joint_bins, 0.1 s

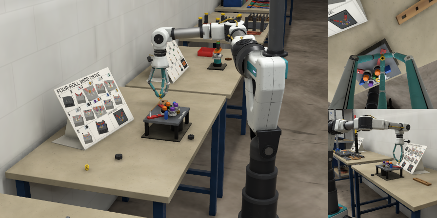R joints 74 102 -78 88 -86 85 -21, 336 -643 151, 0 0 -100, -99 -13 0, 10, tips 0 -11 199, 11 5 199, -10 6 199. Torso joints 367. Base. Camera 546 1626 927, -9 -93 -35, -99 10 -1

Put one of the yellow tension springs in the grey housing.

128 128 127 128 128 127 128 0 128 128 128 128 128 128 128 128 128 128 128 128 128
